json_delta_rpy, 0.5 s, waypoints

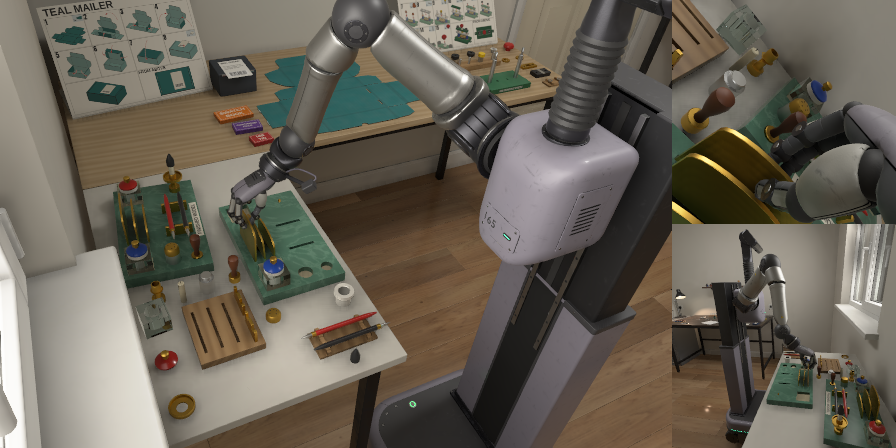R 440 -361 95, 8 -1 -100, 100 -1 8, 5, tips 11 32 104, 19 49 105, 5 49 105, -8 36 46. Base. Camera 686 493 854, -35 -67 -65, -90 42 6

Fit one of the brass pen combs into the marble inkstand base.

{"arm": {"position": {"x": 0.0, "y": 0.1, "z": 0.2}, "grip": 0.17, "thumb": {"thumb_x": 1.0, "thumb_y": -5.5, "thumb_z": 0.1}, "index": {"index_x": 1.0, "index_y": 3.0, "index_z": 0.0}, "middle": {"middle_x": 0.0, "middle_y": 3.8, "middle_z": 0.1}, "ring": {"ring_x": 0.1, "ring_y": -2.3, "ring_z": 8.2}}, "base": {"forward": -0.1, "left": -0.1, "turn_left": 0.0}}
